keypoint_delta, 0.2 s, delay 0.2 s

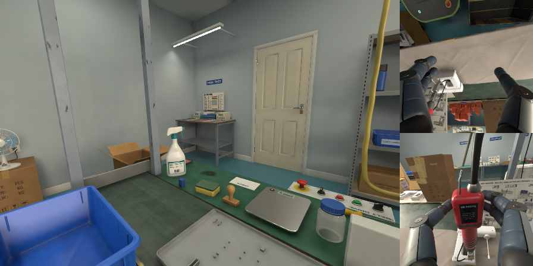R 1122 61 -250, -60 9 -79, -80 0 61, 46, tips 0 -29 144, 12 34 147, -12 33 146. L 1374 215 -249, -23 97 -13, 50 0 -86, 107, tips 0 63 145, 12 -62 147, -12 -61 147. Base. Camera 1139, -1 18 98, 100 3 0

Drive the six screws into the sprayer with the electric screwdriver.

R500496500488503509511502492t500524492i500473492m500475493 L500500500502500495498500503t500501500i500500500m500500500
